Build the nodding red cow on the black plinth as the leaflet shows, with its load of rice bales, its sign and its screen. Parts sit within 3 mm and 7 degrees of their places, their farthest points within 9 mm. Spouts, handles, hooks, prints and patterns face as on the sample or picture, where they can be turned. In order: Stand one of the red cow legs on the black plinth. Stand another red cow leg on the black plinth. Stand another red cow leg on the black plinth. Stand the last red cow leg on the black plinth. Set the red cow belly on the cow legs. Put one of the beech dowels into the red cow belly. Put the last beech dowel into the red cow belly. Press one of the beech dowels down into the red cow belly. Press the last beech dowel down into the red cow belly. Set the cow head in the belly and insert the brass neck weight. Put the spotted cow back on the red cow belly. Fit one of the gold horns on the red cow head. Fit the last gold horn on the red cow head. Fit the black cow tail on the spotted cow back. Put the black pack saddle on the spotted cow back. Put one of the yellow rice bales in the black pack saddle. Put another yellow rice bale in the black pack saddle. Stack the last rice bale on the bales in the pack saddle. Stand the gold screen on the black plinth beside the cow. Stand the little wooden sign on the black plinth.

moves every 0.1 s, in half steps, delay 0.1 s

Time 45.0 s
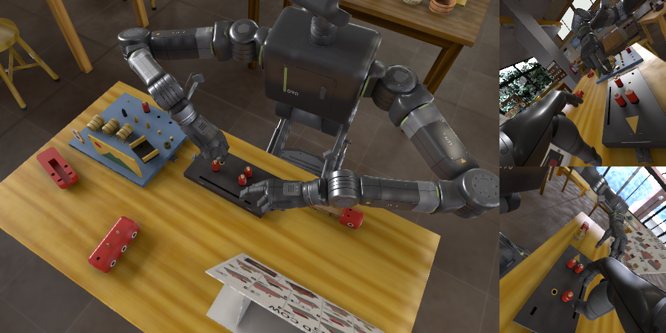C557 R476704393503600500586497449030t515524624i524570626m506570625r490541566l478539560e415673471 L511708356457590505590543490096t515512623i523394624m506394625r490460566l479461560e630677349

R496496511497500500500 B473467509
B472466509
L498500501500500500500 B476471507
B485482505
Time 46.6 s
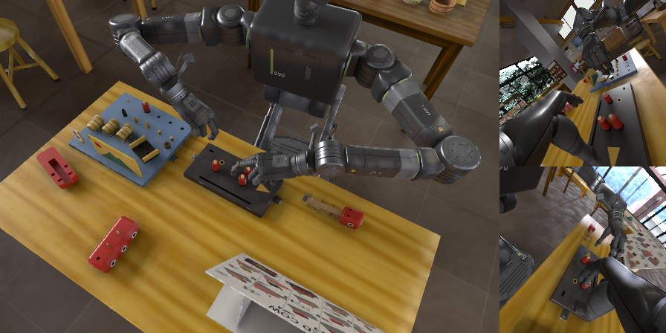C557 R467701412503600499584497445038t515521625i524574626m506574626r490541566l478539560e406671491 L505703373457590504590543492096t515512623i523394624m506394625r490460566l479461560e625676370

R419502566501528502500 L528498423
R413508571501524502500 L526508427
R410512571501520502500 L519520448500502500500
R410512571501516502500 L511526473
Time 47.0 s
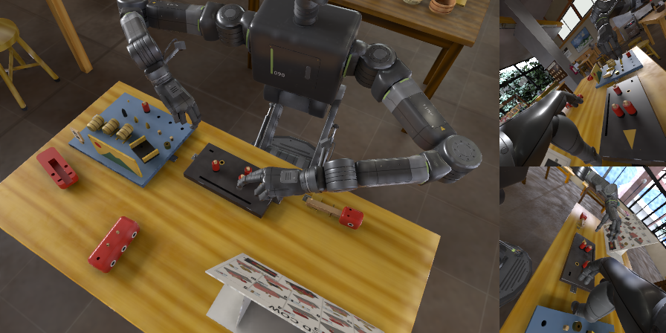C557 R450702425502600499571498430041t515519624i524575626m507575625r490541566l478539560e411666517 L510704359457590505590543490096t515512623i523394624m506394625r490460566l479461560e627680371

R412514569501514502500 L504518492
R412514569501516502500e547476583
R412514569501518502500e546482569
R412514569501520502500e545484561
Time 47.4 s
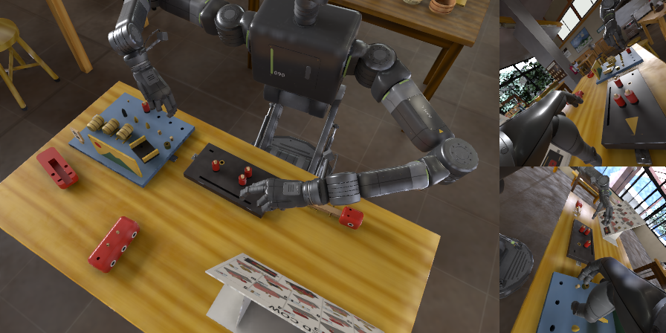C557 R431705440501600499563499422041t515519624i524575626m507575625r490541566l478539560e421661535 L511707357457590505590543490096t515512623i523394624m506394625r490460566l479461560e627681371

R417516565501524502500
R426518558501528502500
R452522539501526502500
R480522516501518502500
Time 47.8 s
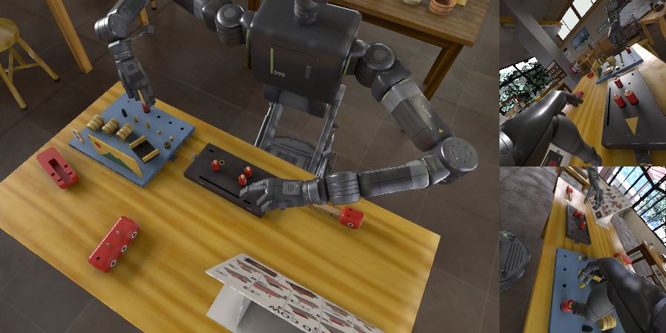C557 R414709453501600499548499412041t515519624i524575626m507575625r490541566l478539560e429657544 L511707357457590505590543490096t515512623i523394624m506394625r490460566l479461560e627681371

R497514503501510502500
hold
hold
R503498500
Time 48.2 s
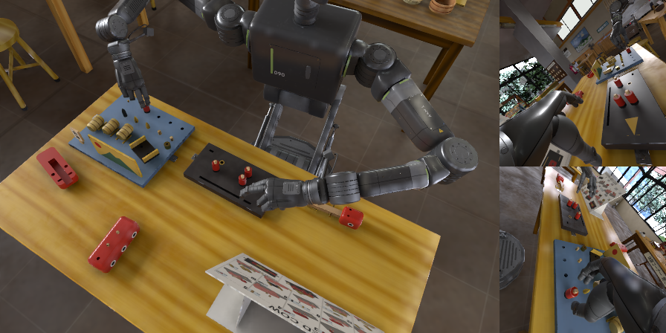C557 R413712454500600500542500409041t515519624i524575626m507575625r490541566l478539560e430657545 L511707357457590505590543490096t515512623i523394624m506394625r490460566l479461560e627681371

hold
hold
hold
R503498497
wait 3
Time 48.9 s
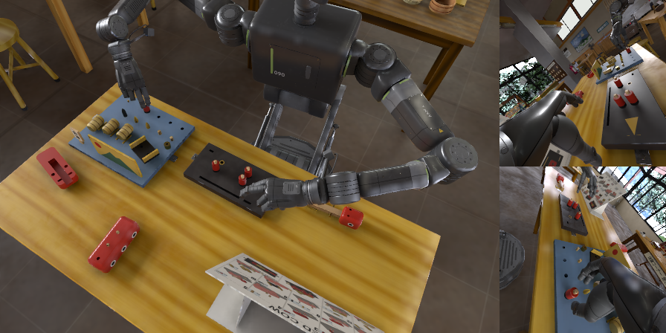C557 R413712453500600500542500409041t515519624i524575626m507575625r490541566l478539560e429657545 L511707357457590505590543490096t515512623i523394624m506394625r490460566l479461560e627681371

R503508500t500505500i500494500m500495500
R503518500
R503526500t500505500i500495500m500495500
R503528500t500502500m500499500
R503524500t501510498i499495499m500496499r500500499l501501498
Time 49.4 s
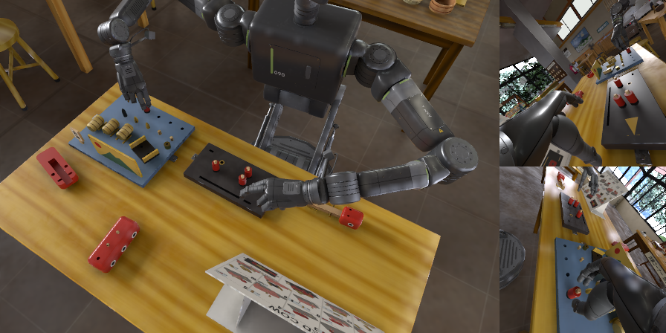C557 R413716454500600500542500409031t515524624i524569626m506570625r490541566l478539560e429657544 L511707357457590505590543490096t515512623i523394624m506394625r490460566l479461560e627681371

R502518499t500501500i500499500m500499500r500500501l501500500
Rt500507499i499496499m500496499r500500499l500500499
Rt499496501i500502500m500501500r500500501l500500501
hold
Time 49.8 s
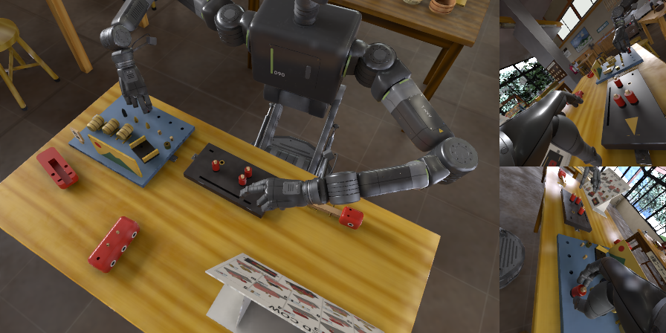C557 R413720453500600500542500409022t515529623i523566625m506567625r490541565l479539559e429657544 L511707357457590505590543490096t515512623i523394624m506394625r490460566l479461560e627681371

R501498502t500496501m500502501
hold
Rt500505500i500496500m500496500
Rm500495500
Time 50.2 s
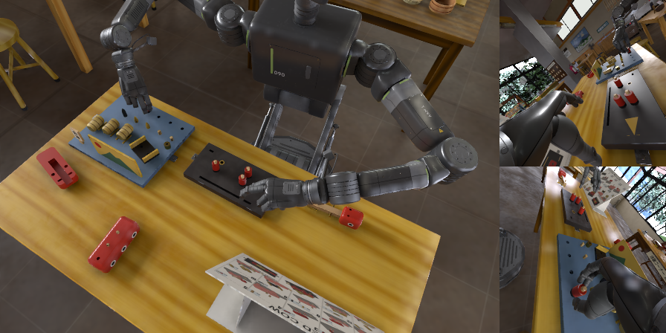C557 R413720454500600500542500409026t515526624i523568625m506568625r490541566l479539560e429657544 L511707357457590505590543490096t515512623i523394624m506394625r490460566l479461560e627681371

Rt500505500i500496500m500495500
Rt500504500i500496500m500495500
Rt500504500i500496500m500495500
Rt500499500i500496500m500499500
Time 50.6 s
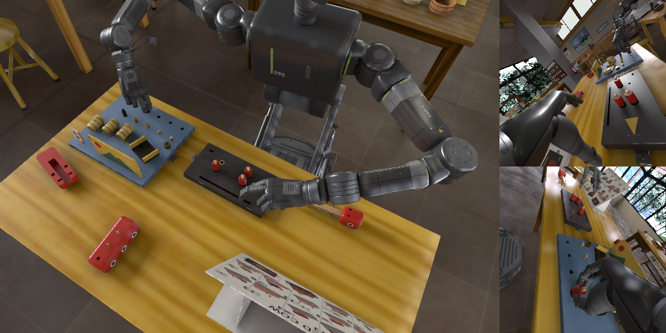C557 R413720454500600500542500409017t515531625i524562625m507562626r490541566l479539560e429657544 L511707357457590505590543490096t515512623i523394624m506394625r490460566l479461560e627681371

Rt500504499i500499500m500498499
Rt501511497i499497499m500496498r500500498l500500498
Rt502517495i499495498m499493497r500500497
Rt502516495i499494498l501500497
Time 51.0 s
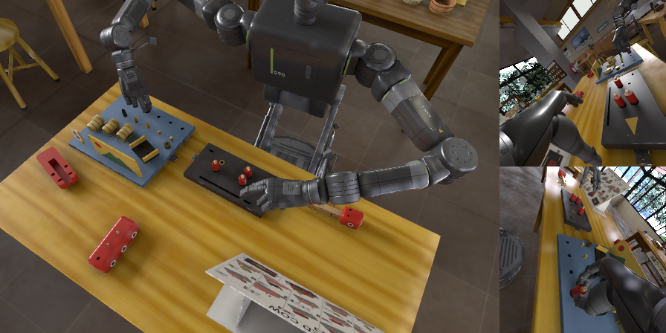C557 R413720454500600500542500409015t515532624i523562625m506562625r490541564l479539558e429657544 L511707357457590505590543490096t515512623i523394624m506394625r490460566l479461560e627681371

Rt501516495i499492498m499492497r500500497
Rr500500497l501501498
Ri499491497r500500497l501500498
Rr500500497l500500498
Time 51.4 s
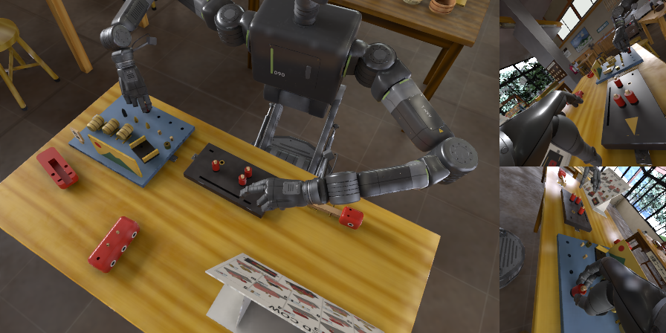C557 R413720454500600500542500409013t515533624i524562625m506561625r490540561l479540555e429657544 L511707357457590505590543490096t515512623i523394624m506394625r490460566l479461560e627681371

hold
R502494499r500501497l500500498
R503474500500498500500
R506454498500496500500
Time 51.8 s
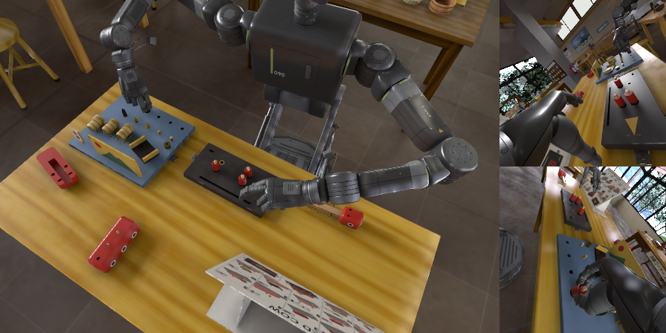C557 R413718454500600500543500410013t515533624i524562625m506561625r490541558l479540553e429657544 L511707357457590505590543490096t515512623i523394624m506394625r490460566l479461560e627681371

R525454483500486500500r499501498l500501499
R548466464499476498500
R567480446499474498500
R579488436500478500500r500501499l500501499
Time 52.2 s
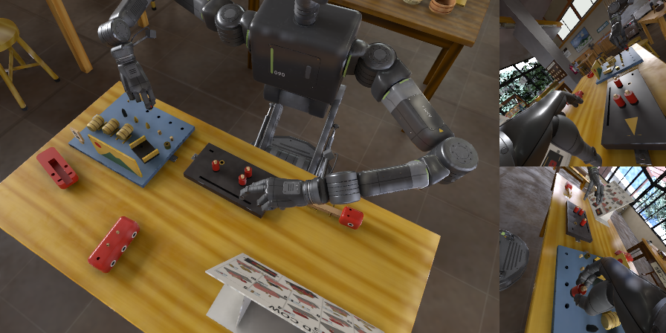C557 R421711447501600499554499416013t515533624i524562625m506561625r490542557l478541552e425658540 L511707357457590505590543490096t515512623i523394624m506394625r490460566l479461560e627681371

R585494430500482500500
R587494432499486498500
R587494432499486498500
R587496432499486498500
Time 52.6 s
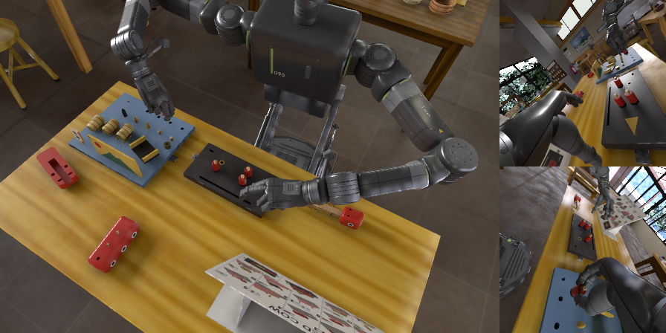C557 R439710433501600500564499423013t515533624i524562625m506561625r490543556l478541551e415663526 L511707357457590505590543490096t515512623i523394624m506394625r490460566l479461560e627681371

R587496432499484498500
R587496432499484498500
R585496433498486501500e470532388
R585498433498488501500
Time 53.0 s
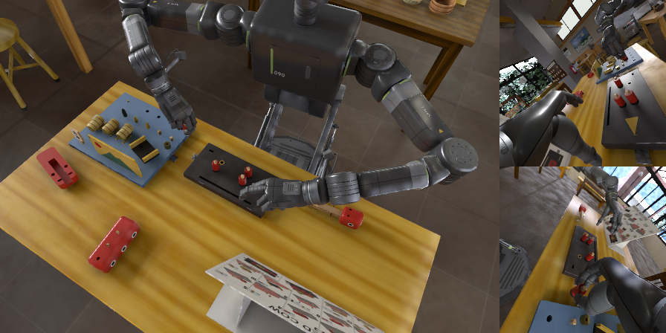C557 R456710418502600500572499431013t515533624i524562625m506561625r490543556l478541551e408671504 L511707356457590505590543490096t515512623i523394624m506394625r490460566l479461560e627681371

R586498435497486500500
R586498435499484498500
R582500436499480498500
R573504443499476498500
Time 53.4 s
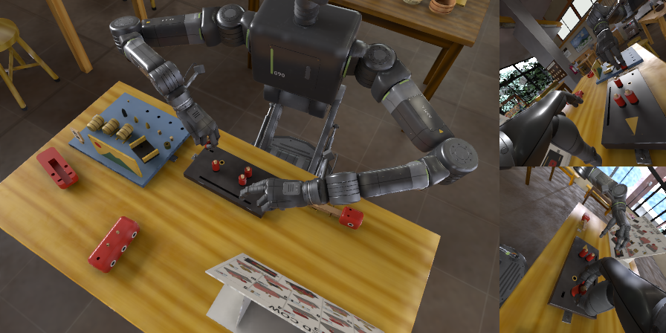C557 R476710403502600499581498441013t515533624i524562625m506561625r490543556l478541551e407676478 L511707356457590505590543490096t515512623i523394624m506394625r490460566l479461560e627681371

R546516465497478500500
R521526488497486500500e507510477
R503520500499494498500
R500506503
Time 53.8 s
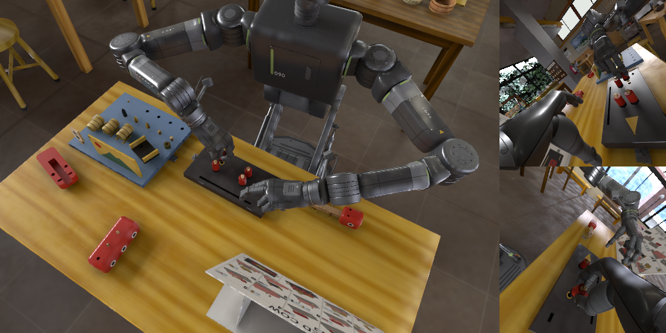C557 R480714399502600499586497449013t515533624i524562625m506561625r490543556l478541551e409679470 L511707356457590505590543490096t515512623i523394624m506394625r490460566l479461560e627681371

hold
hold
hold
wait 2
R498498504
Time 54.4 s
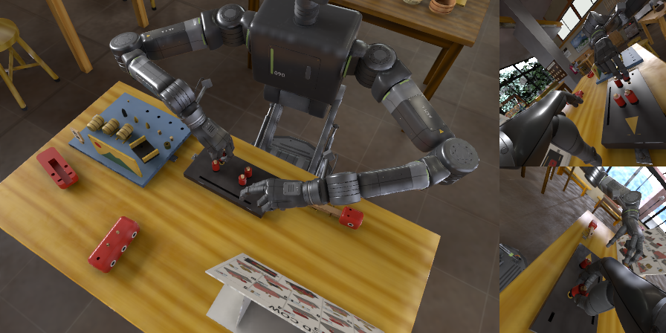C557 R480714400503600499586497449013t515533624i524562625m506561625r490543556l478541551e409679470 L511707356457590505590543490096t515512623i523394624m506394625r490460566l479461560e627681371

hold
Rt502515495i498491497m501493497
hold
hold
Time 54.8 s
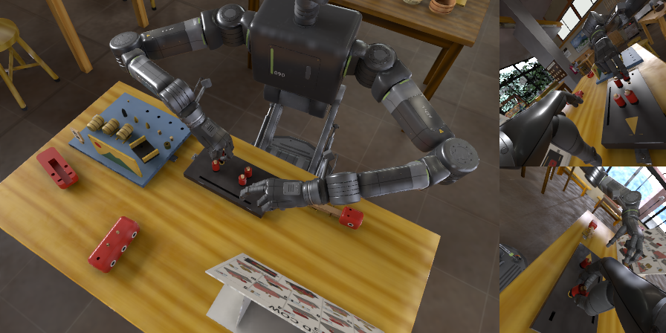C557 R480714400503600499586497449014t515533624i524562625m507561625r490543556l478541551e409679470 L511707356457590505590543490096t515512623i523394624m506394625r490460566l479461560e627681371

R501502502498500501500
R503504500
R501506502
R501504502
R501504502
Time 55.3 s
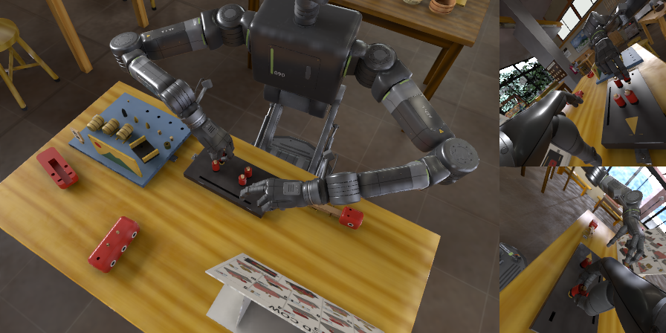C557 R480715400502600498586497449014t515533624i524562625m507561625r490543556l478541551e409679470 L511707356457590505590543490096t515512623i523394624m506394625r490460566l479461560e627681371

R501502502
R500502503
R500502503
hold
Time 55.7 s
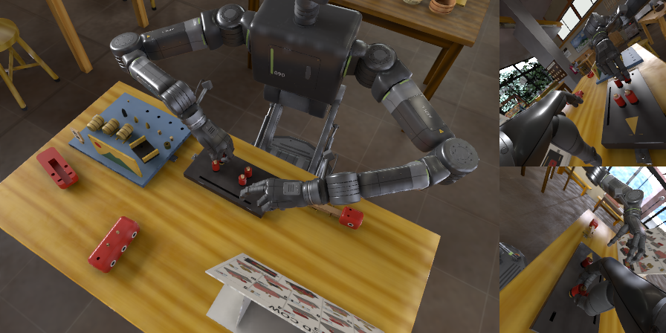C557 R480716400502600498586497449014t515533624i524562625m507561625r490543556l478541551e409680470 L511707356457590505590543490096t515512623i523394624m506394625r490460566l479461560e627681371

R501502502
Rt502515495m499494498
hold
hold
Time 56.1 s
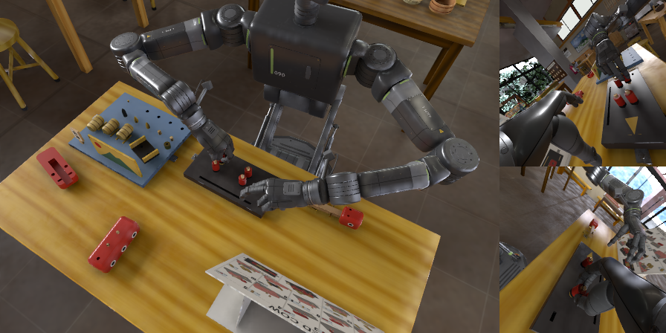C557 R480716400502600498586497449013t515533624i524562625m506561625r490543556l478541551e409680470 L511707356457590505590543490096t515512623i523394624m506394625r490460566l479461560e627681371

Rt503522492i497487495m500490496
R500502503t503524491i497486495m500489495
R500506503
R500512503499500498500
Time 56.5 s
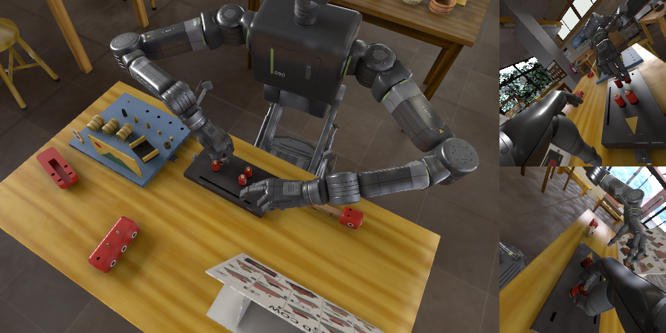C557 R480716400502600498586497449013t515533624i523562625m506561625r490543556l478541551e409680471 L511707356457590505590543490096t515512623i523394624m506394625r490460566l479461560e627681371

R500516503
R498518501
R497520503
R498520504
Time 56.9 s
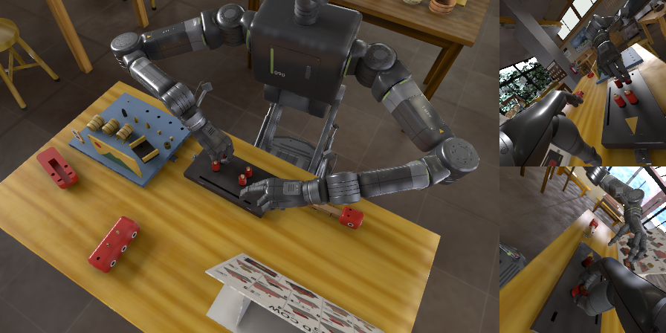C557 R480718400503600497586496449013t515533624i523562625m506561625r490543556l478541551e409681471 L511707357457590505590543490096t515512623i523394624m506394625r490460566l479461560e627681371

R498518504
hold
Rt503525490i499488496m499489495
hold
hold
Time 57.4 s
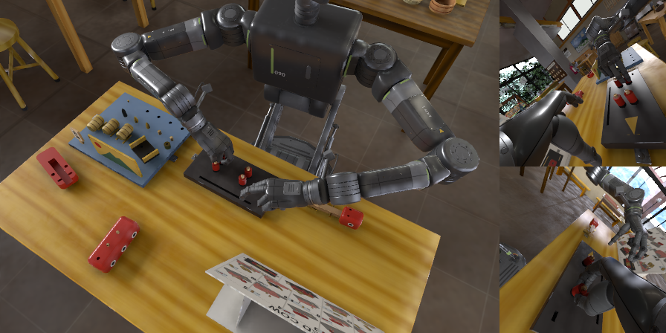C557 R480719399503600497586495449013t515533624i524562625m506561624r490543556l478541551e409681472 L511707357457590505590543490096t515512623i523394624m506394625r490460566l479461560e627681371

R500504503t501512496i498494498m500494498
R501496502500500500500t500499500i499500500m501500500
R503494500t500498500i499500500m501501500
R501496502t500498500i500501500m500502500
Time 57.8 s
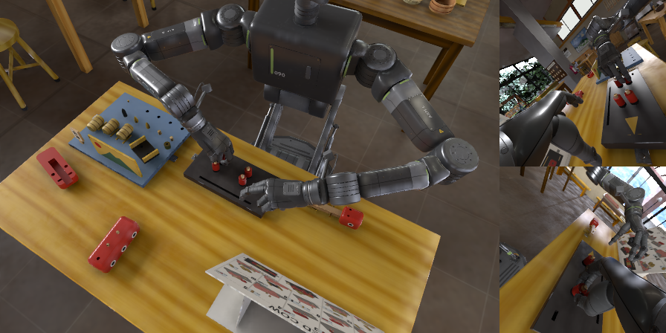C557 R480719399503600497586495449015t515532624i524563625m506561625r490543556l478541551e409681471 L511707356457590505590543490096t515512623i523394624m506394625r490460566l479461560e627681371

Rt500499500i500502500m500502500
Rt500498500i500502500m500503500
Rt500494500i500506500m500507500r500500503l500499501
R501494502i500504500m500506500r500499504l501498505
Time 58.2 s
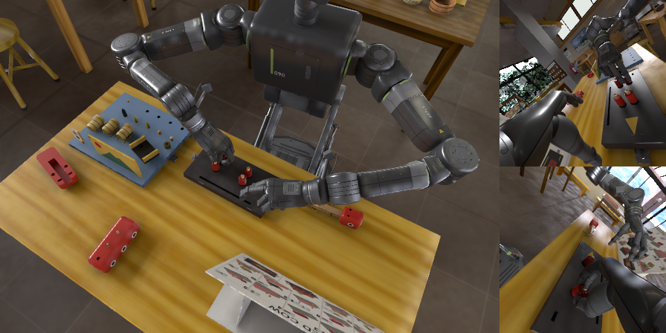C557 R480718399503600497586495449022t515528624i524566625m506566625r490543556l478541551e409681472 L511707357457590505590543490096t515512623i523394624m506394625r490460566l479461560e627681371

R501476502i500503500r500498507l500499504
R501454502l500499503
R501440502r500501503l500500502 L501498502
R501440502r500500502
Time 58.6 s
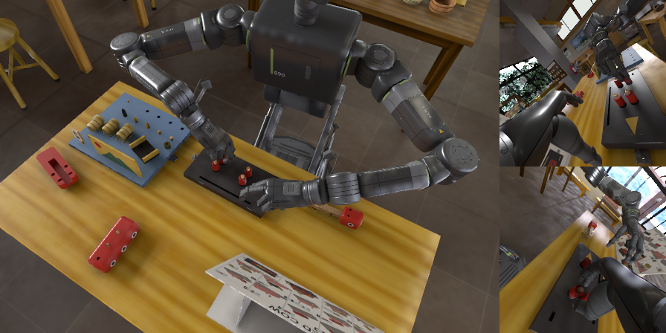C557 R480713399503600497586495449030t515525624i524569625m506570625r490541563l478540556e409678470 L511707356457590505590543490096t515512623i523394624m506394625r490460566l479461560e627681371

R501460502r500500502l501500502
hold
R501496502r500500502l500500502
Rr500499501l500500502
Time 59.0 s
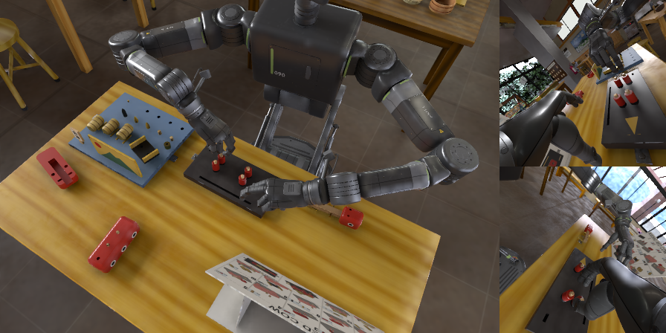C557 R480706399503600497586495449030t515524624i524569625m506570625r490541565l479539558e409676469 L511707356457590505590543490096t515512623i523394624m506394625r490460566l479461560e627681371

hold
Rt504501501i500505500m500501501
Rt528515498i501523500m500514504r500499505l500500501
Rt547534485i502546493m500539503r498509535l499500516
Rt547552468i503562476m499568487r493551554l493522540
